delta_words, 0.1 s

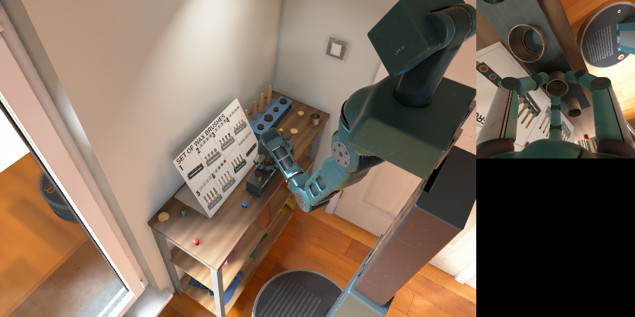R 130 1139 921, 0 100 0, -6 0 -100, 34, tips 0 -23 152, 23 13 153, -23 13 152. Base. Camera 1233, 1 77 64, 100 -1 0

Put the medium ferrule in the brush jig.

R up 1 near 1 open 14t500489500i507504499m492504500
